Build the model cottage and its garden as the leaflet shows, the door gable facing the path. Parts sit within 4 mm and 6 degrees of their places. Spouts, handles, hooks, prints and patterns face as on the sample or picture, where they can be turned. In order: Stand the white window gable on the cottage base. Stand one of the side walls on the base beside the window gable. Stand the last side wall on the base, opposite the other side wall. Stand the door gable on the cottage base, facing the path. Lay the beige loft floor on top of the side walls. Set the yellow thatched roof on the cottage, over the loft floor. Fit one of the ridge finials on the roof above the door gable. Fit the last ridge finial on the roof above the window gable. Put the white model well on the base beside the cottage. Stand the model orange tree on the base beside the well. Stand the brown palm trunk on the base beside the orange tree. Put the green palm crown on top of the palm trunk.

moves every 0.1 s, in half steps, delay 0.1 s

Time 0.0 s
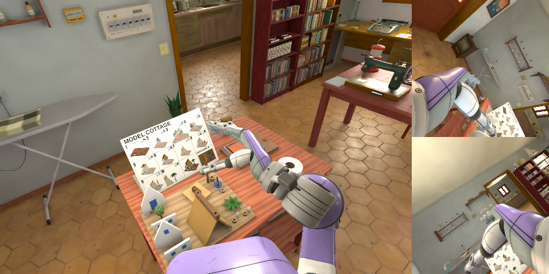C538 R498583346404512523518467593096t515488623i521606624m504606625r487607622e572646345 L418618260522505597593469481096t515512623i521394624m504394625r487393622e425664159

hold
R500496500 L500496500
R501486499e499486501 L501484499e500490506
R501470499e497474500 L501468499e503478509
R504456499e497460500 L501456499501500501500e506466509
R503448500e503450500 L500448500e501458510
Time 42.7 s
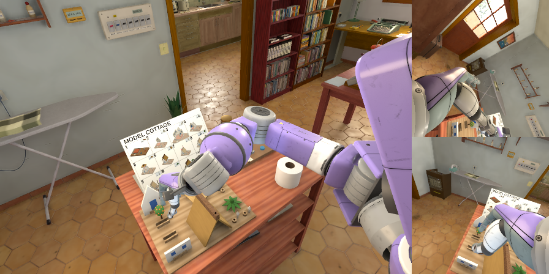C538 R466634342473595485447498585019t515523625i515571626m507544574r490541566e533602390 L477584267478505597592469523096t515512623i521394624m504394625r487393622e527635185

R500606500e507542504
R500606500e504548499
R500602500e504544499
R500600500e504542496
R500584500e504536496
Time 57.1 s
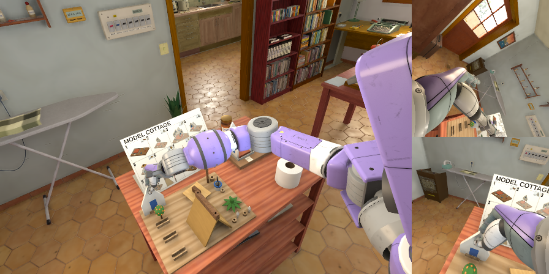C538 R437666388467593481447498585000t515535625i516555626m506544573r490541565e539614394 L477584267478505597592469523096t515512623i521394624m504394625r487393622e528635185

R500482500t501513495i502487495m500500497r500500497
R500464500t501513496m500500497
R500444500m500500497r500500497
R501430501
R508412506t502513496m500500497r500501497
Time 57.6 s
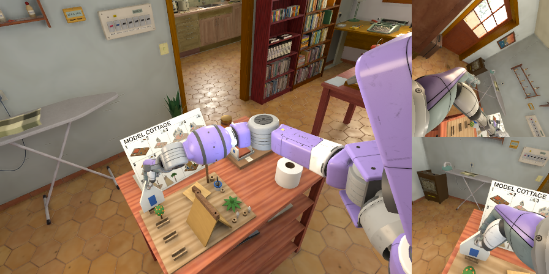C538 R437658388467593481447498585000t515536624i516554625m506544568r490541560e540612395 L477584267478505597592469523096t515512623i521394624m504394625r487393622e528635185

R518398513
R531398520m500500497r500501498e525458520
R544400527
R558414536m500501498r500501499
R567426546
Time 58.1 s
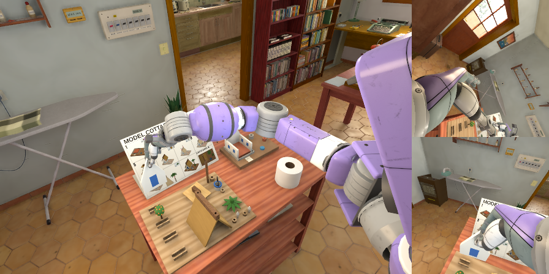C538 R444633392467592481447498585000t515536624i516554625m506544564r490542557e545603399 L477584267478505597592469523096t515512623i521394624m504394625r487393622e528635185

R577444553
R586454559
R591468559
R593476560
R593488560
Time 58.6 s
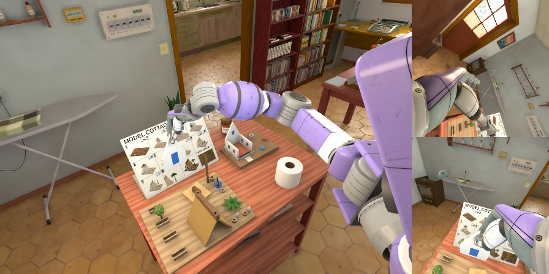C538 R465621406467592481447498585000t515536624i516554625m506545563r490543556e564601407 L477584267478505597592469523096t515512623i521394624m504394625r487393622e528635185

R594494564
R591502562
R596504563
R593504560e592508499
R594504562e585510492
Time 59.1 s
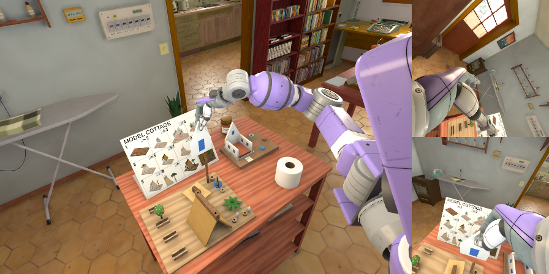C538 R487620420467592481447498585000t515536624i516554625m506545563r490543556e589601410 L477584267478505597592469523096t515512623i521394624m504394625r487393622e528635185

R591506562e581512488
R594508562
R594510562
R594518562
R590528560
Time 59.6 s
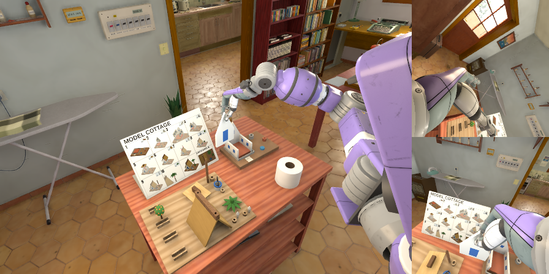C538 R512622435467592481447498585000t515536624i516554625m506545563r490543556e610604406 L477584267478505597592469523096t515512623i521394624m504394625r487393622e528635185

R584538557e557518475
R577554553e551520475
R570570546e545524475
R555584536e536522479
R541596527501502499500e526522483
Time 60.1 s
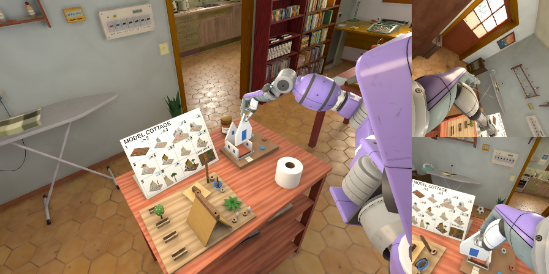C538 R535636450467593481447498585000t515536624i516554625m506545563r490543556e624608400 L477584267478505597592469523096t515512623i521394624m504394625r487393622e528635185

R521586516e517518489
R513576507
R504552501500500500500
R503536500
R500516500
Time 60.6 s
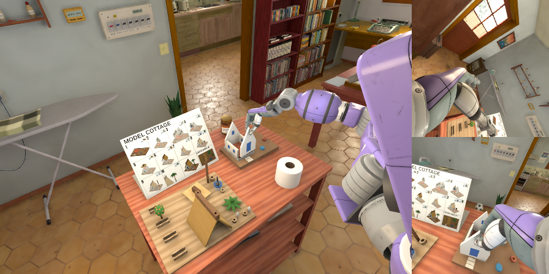C538 R539655453467593482447498585000t515536624i516554625m506545563r490543556e629612397 L477584267478505597592469523096t515512623i521394624m504394625r487393622e528635185

hold
Rt503513496m500500499
hold
hold
R497502506500504500500
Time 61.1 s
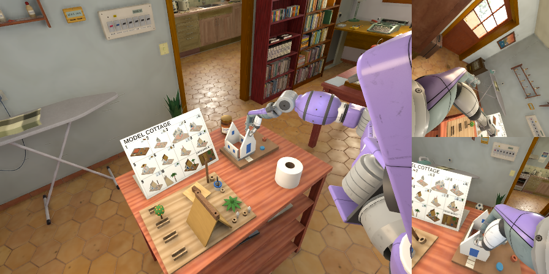C538 R539656453467593482448498585000t515536624i516554625m506545563r490543556e629612397 L477584267478505597592469523096t515512623i521394624m504394625r487393622e528635185

R496504510500510500500
R494504511501510499500
R493504510501508499500
R493508510
R494512508
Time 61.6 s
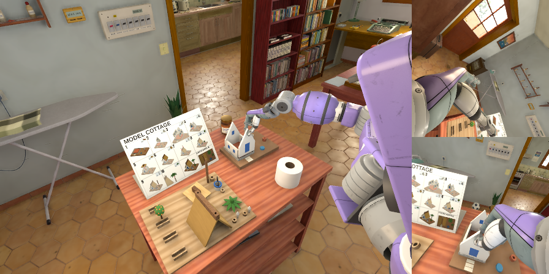C538 R538657455467593484453498588000t515536624i516554625m506545563r490543556e627612398 L477584267478505597592469523096t515512623i521394624m504394625r487393622e528635185

R497512506
R500512503
R500512500
R500514500
R500514500
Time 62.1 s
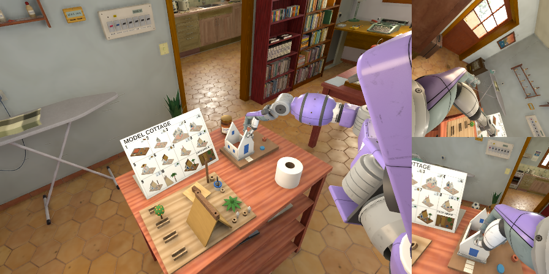C538 R537660456467593484453498588000t515536624i516554625m506545563r490543556e626612399 L477584267478505597592469523096t515512623i521394624m504394625r487393622e528635185

R500514500
hold
hold
R500502500
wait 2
Rt501507498i501494498
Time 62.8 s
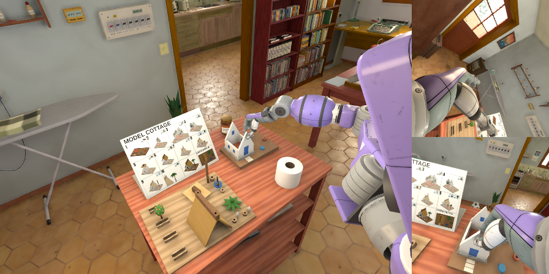C538 R537662456467593484453498588000t515536624i516555626m506545563r490543556e626612399 L477584267478505597592469523096t515512623i521394624m504394625r487393622e528635185

R500500500t499500500i500499500
Rt500499500i500501500
R500498500t500498500i500501500
R500486500t501498500i500502500
R499468501500498500500t501498500i500503500e503502500
R494454497506488500500t500493500i499510500m500499504r500499503
R489450491510478499500t500487500i499515500r500499505
R478454480513470499500t500487500i499515500m500499508r500499505
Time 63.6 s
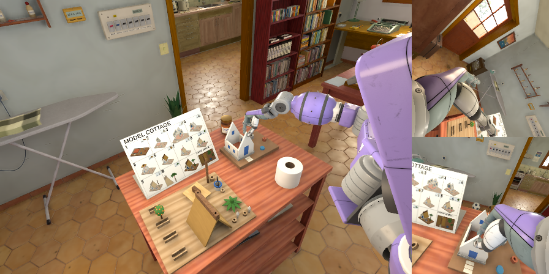C538 R537657456467593485451497587006t515531625i516560626m506545563r490542557e626612399 L477584267478505597592469523096t515512623i521394624m504394625r487393622e528635185

R468462470514464497500t500492500m500500505r500499505
R459474464517462497500m500501504r500499505
R456484461517462497500m500500502
R452496457516464499500m500500502e483504511
R450502451516464499500m500500502e476504510
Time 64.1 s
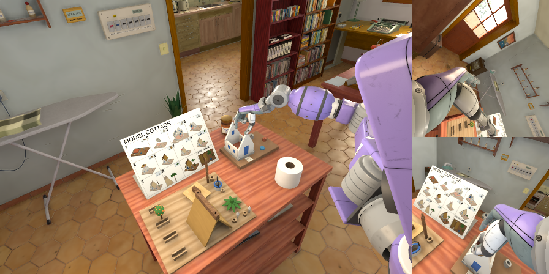C538 R529648449474596489427488567026t515519625i515575626m506544571r490541565e623611400 L477584267478505597592469523096t515512623i521394624m504394625r487393622e528635185

R444506449516464499500m500500502e473504512
R440508444517462497500e469500514
R437512441517462497500
R438510443516464499500
R440512441514464497500
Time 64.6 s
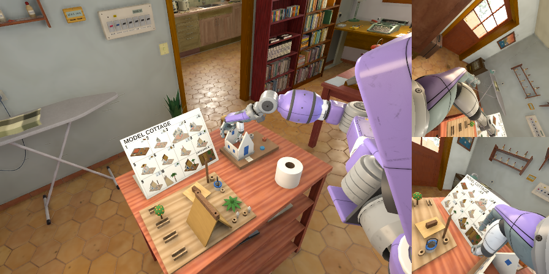C538 R516650438478597494411482541026t515519625i515575626m506544574r490541566e616611404 L477584267478505597592469523096t515512623i521394624m504394625r487393622e528635185

R441512443514464497500
R438512443517462497500
R441514446516464499500
R444516446516464499500
R448520450516464499500
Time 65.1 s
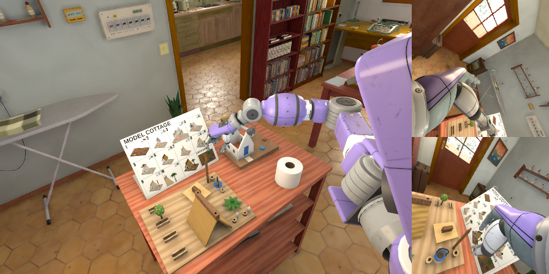C538 R499653422481598502402481504026t515519625i515575626m506544574r490541566e604608408 L477584267478505597592469523096t515512623i521394624m504394625r487393622e528635185

R452522454517464497500
R457526459517464497500
R461530463516464499500
R465534467516464499500
R468544467514464497500
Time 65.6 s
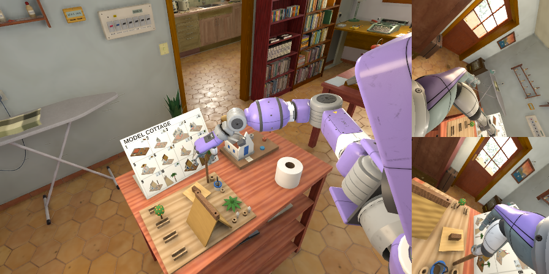C538 R487659411482598511406485470026t515519625i515575626m506544574r490541566e591606410 L477584267478505597592469523096t515512623i521394624m504394625r487393622e528635185

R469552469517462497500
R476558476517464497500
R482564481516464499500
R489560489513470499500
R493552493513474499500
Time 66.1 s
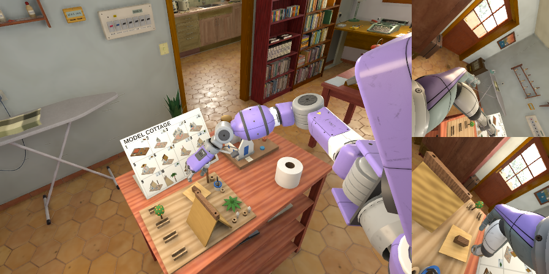C538 R480673405480596518420494441026t515519625i515575626m506544574r490541566e578605410 L477584267478505597592469523096t515512623i521394624m504394625r487393622e528635185

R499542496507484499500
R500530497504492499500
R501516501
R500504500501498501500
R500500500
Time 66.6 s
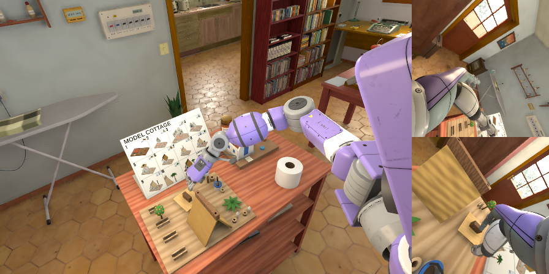C538 R479682404478595521428499430026t515519625i515575626m506544574r490541566e572607409 L477584267478505597592469523096t515512623i521394624m504394625r487393622e528635185

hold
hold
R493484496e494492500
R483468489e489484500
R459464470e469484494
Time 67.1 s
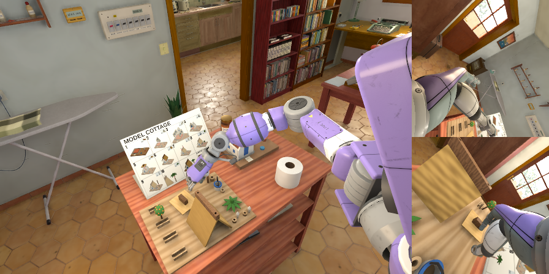C538 R479681404477595521429498430026t515519625i515575626m506544574r490541566e572607409 L477584267478505597592469523096t515512623i521394624m504394625r487393622e528635185

R442476456e449494488
R440500453499502499500e442498484
R455526463
R476534481
R492528494
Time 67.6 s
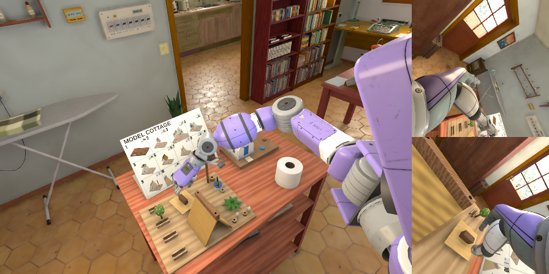C538 R467678395478595521428498430026t515519625i515575626m506544574r490541566e561605406 L477584267478505597592469523096t515512623i521394624m504394625r487393622e527635185

R500516500501500501500
hold
hold
hold
hold
R500518500t500506500i500494500
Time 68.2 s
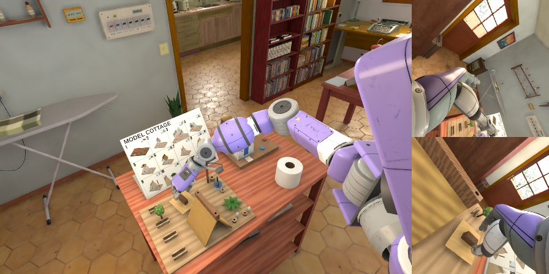C538 R466682394478595521428499431026t515519625i515575626m506544574r490541566e559606406 L477584267478505597592469523096t515512623i521394624m504394625r487393622e527635185

R500534497
R500540497t500505500i500493500
R499532499501500501500t500505500i500493500
R500518500t500504500i500493500
Rt500505500i501493500
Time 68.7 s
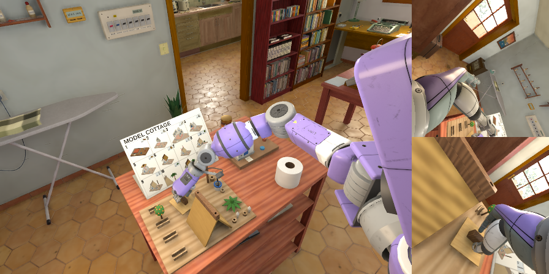C538 R465689394478595521428499431015t515525625i515567626m506544574r490541566e557609405 L477584267478505597592469523096t515512623i521394624m504394625r487393622e527635185

Rt500505500i501493500
Rt500505500i501493500
Rt499505500i500493500
Rt500504499i500494498
R500502500t501509497i502490496m500500498r500500498
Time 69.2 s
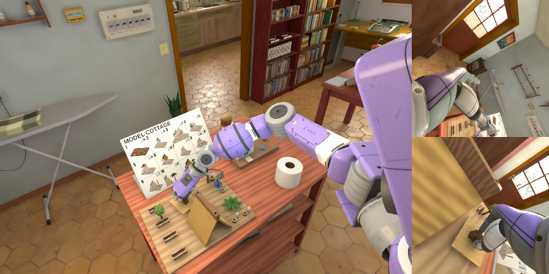C538 R466690394477595522428499431006t515530625i516559627m506544574r490541566e557609405 L477584267478505597592469523096t515512623i521394624m504394625r487393622e527635185

Rt502514495i503486494m500500497r500500497
Ri502487495m500500497
Rm500500497r500500497
Rm500500497r500500497
Rm500500497
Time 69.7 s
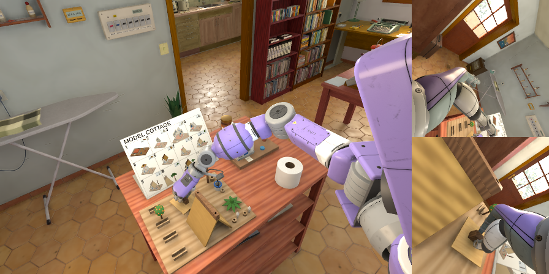C538 R466690394477595522428499431005t515531624i516558626m506544570r490541562e557609405 L477584267478505597592469523096t515512623i521394624m504394625r487393622e527635185

Rm500500497r500500497
hold
R500496500m500500497r500501497
R500482500
R500462500
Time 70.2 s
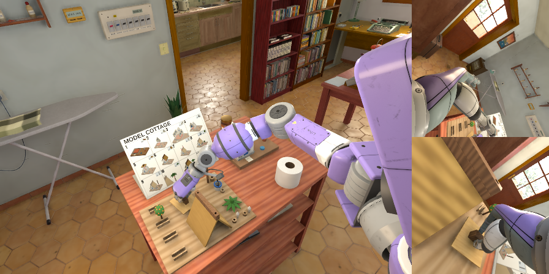C538 R466690394477595522428499431005t515531624i516558626m506544566r490541558e557609405 L477584267478505597592469523096t515512623i521394624m504394625r487393622e527635185

R500440503500502500500m500501498r500501499
R504426504e520468509
R510408510500504500500
R515394519500504500500
R528394531499506499500
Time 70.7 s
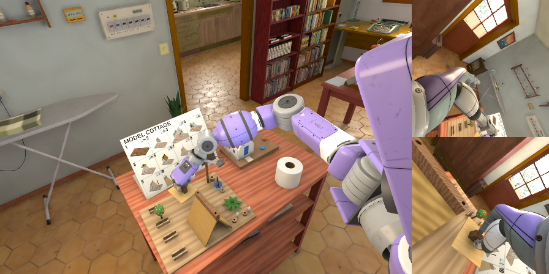C538 R467672395478595522427499432006t515531624i516558626m507545563r490542556e562603407 L477584267478505597592469523096t515512623i521394624m504394625r487393622e528635185

R536396543500506500500
R549410556500506500500
R556422566500506500500
R564440574499506499500
R570452583499508499500
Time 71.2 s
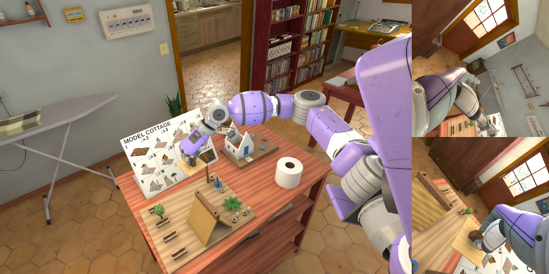C538 R478648408479595523423498436006t515531624i516558626m507545563r490542556e577602410 L477584267478505597592469523096t515512623i521394624m504394625r487393622e528635185

R573466585
R576474586501506499500
R576484586501506499500e544520496
R577492587500506500500e538522496
R576496588500504500500e533520496
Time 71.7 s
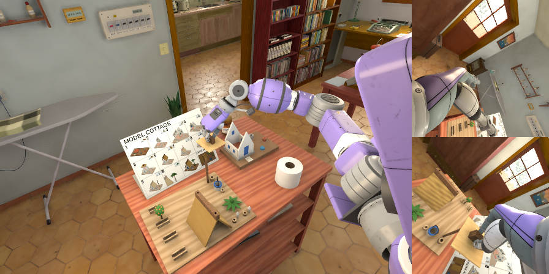C538 R496641428480595524420499440006t515531624i516558626m507545563r490542556e592606410 L477584267478505597592469523096t515512623i521394624m504394625r487393622e527635185

R577498590500504500500e527514496
R577500587501506499500e516512499
R577498590501506499500
R574500587501504499500
R574506584501504499500
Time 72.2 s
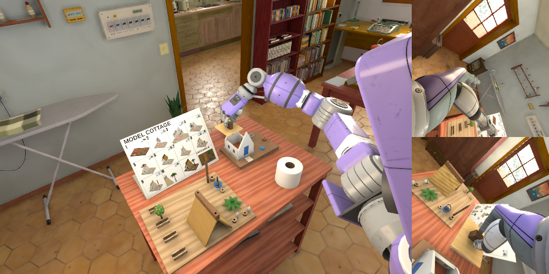C538 R518640452481595525417498444006t515531624i516558626m507545563r490542556e598610409 L477584267478505597592469523096t515512623i521394624m504394625r487393622e528635185

R562518571501506499500
R546530553
R525536531501504499500
R508530511
R500518503
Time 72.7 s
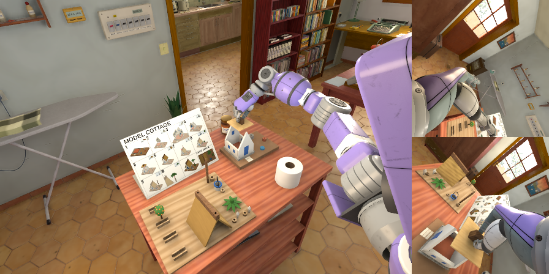C538 R531647466482595526416498446006t515531624i516558626m507545563r490542556e597609409 L477584267478505597592469523096t515512623i521394624m504394625r487393622e528635185

hold
hold
hold
hold
R497508497
R496520496
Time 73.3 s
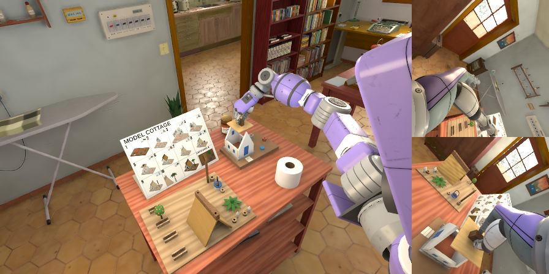C538 R530648466482595526415499447006t515531624i516558626m507545563r490542556e597609409 L477584267478505597592469523096t515512623i521394624m504394625r487393622e528635185

R496532499
R500540500
R501544501
R500546500
R500546500
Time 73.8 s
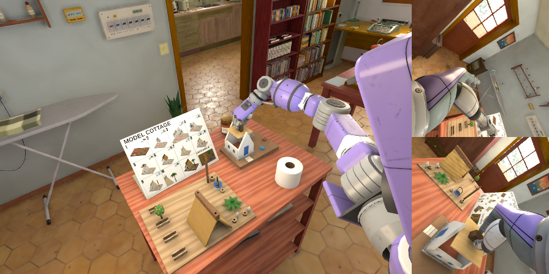C538 R530656466482595526415499447006t515531624i516558626m507545563r490542556e598610409 L477584267478505597592469523096t515512623i521394624m504394625r487393622e528635185

R500546500
R500546500
R500544500
R500536500
R500526500
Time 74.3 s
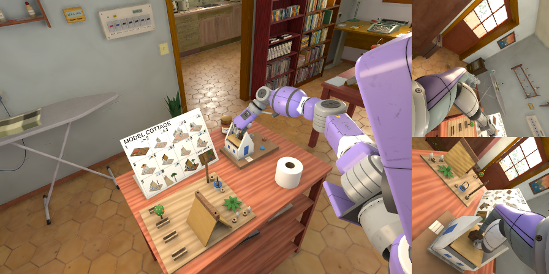C538 R530668466482595526415499447006t515531624i516558626m507545563r490542556e596611409 L477584267478505597592469523096t515512623i521394624m504394625r487393622e528635185

R500518500
R501514499
R500508500
hold
hold
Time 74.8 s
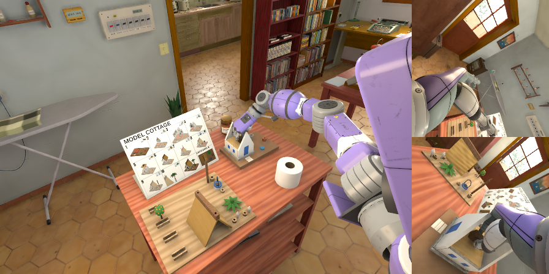C538 R530673466482595526415499447006t515531624i516558626m507545563r490542556e595611409 L477584267478505597592469523096t515512623i521394624m504394625r487393622e528635185

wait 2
Rt500507498i501494498
R500500500t500501500i500499500
Rt500499500i500501500
R500498500t500498500i500501500
R500484500t500498500i500502500
R500466497t500498500i499503500
R499444496t500493500i499510500m500498503r500499504
R497428491t500489500i499514499m500500504r500498506
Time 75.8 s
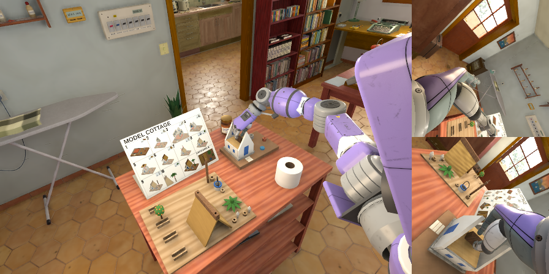C538 R530668465482595526415499447011t515527624i515561626m507545563r490542556e596611409 L477584267478505597592469523096t515512623i521394624m504394625r487393622e528635185

R488418470500498500500t500492500m500499507r500498506
R479424445501498501500t500497500m500500504r500499505
R468448419m500500505r500500504
R464474404501498501500m500500504
R460492396e534512489
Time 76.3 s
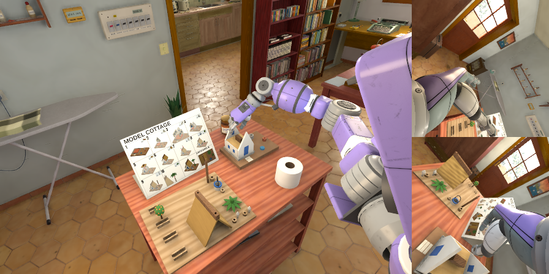C538 R525652453482594527416499446026t515519625i515575625m507544572r490540565e605611407 L477584267478505597592469523096t515512623i521394624m504394625r487393622e528635185

R458498395e527510490
R459498392500498503500e517504494
R460498394e509500497
R460498394e500498500
R459498392500498500500e490492504
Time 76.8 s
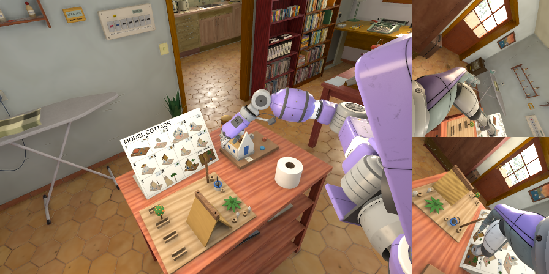C538 R514651426480594528416499445025t515519625i515575625m507544574r490540566e611613405 L477584267478505597592469523096t515512623i521394624m504394625r487393622e527635185

R459498392501498501500e482488507
R461500395e474488508
R460498394e466486511
R460496396499498501500e455486511
R460496396501498501500e445486512
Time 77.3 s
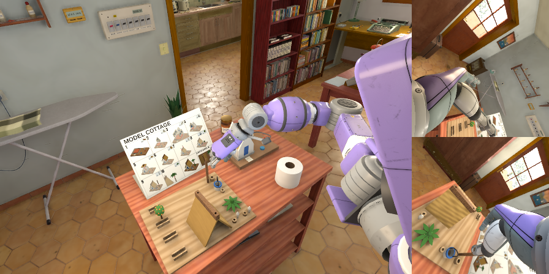C538 R503650399480594529417499444025t515519625i515575625m507544574r490540566e606610407 L477584267478505597592469523096t515512623i521394624m504394625r487393622e527635185

R459496392501498501500
R461500395
R463502402499498501500
R470518421500498503500
R479534447
